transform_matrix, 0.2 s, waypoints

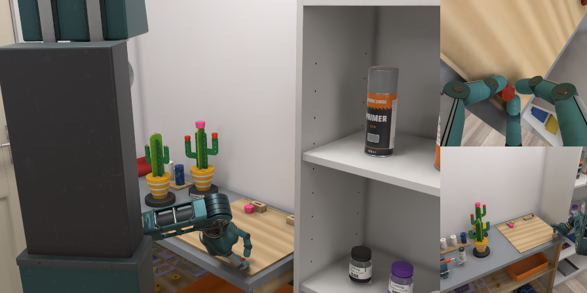R 250 -269 31, 45 -47 -75, -36 -87 33, 16, tips 0 -19 152, 10 6 149, -15 9 152. Base. Camera -955 -390 724, 94 14 -30, 13 -99 -3
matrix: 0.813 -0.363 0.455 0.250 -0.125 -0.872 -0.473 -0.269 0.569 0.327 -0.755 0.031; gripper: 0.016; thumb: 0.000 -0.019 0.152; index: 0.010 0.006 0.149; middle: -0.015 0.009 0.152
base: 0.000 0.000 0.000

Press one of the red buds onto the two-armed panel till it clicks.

matrix: 0.813 -0.364 0.455 0.250 -0.125 -0.872 -0.473 -0.269 0.569 0.327 -0.755 0.031; gripper: 0.000; thumb: 0.000 -0.012 0.149; index: 0.009 0.005 0.149; middle: -0.008 0.005 0.149
